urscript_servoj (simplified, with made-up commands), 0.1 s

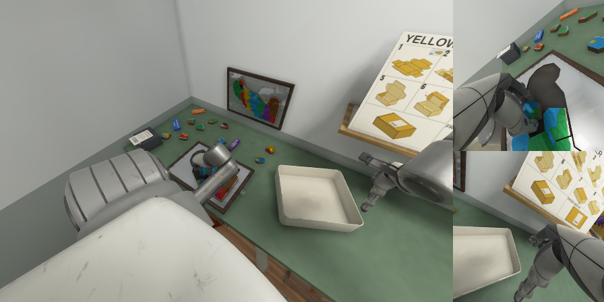R joints 79 41 -64 113 -127 93 -97, 561 -24 305, 0 0 -100, 100 0 0, 104, tips 9 -10 133, 25 112 135, 7 113 135, -11 113 131. L joints -9 15 6 116 -23 -113 91, 335 512 46, 0 0 -100, 28 -96 0, 38, tips 14 -23 134, 26 -76 136, 7 -77 135, -11 -46 62. Torso joints 821. Base. Head 50 47. Camera 106 62 719, 44 52 -73, 77 -64 0
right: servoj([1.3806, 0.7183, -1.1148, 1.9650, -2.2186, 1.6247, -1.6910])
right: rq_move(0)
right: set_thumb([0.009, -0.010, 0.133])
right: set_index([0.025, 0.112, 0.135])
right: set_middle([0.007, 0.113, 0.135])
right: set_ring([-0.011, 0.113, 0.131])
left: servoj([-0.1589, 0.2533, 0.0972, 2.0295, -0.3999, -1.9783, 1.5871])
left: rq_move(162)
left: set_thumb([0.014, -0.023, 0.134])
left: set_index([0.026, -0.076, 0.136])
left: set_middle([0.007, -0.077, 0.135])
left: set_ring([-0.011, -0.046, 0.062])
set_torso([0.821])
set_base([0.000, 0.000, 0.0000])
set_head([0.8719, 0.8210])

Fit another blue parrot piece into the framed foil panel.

left: servoj([-0.1629, 0.2282, 0.1090, 2.0004, -0.4186, -1.9364, 1.5820])
left: rq_move(198)
left: set_thumb([0.015, -0.029, 0.133])
left: set_index([0.026, -0.074, 0.135])
left: set_middle([0.007, -0.072, 0.134])
left: set_ring([-0.012, -0.046, 0.062])
set_base([0.000, 0.000, 0.0001])
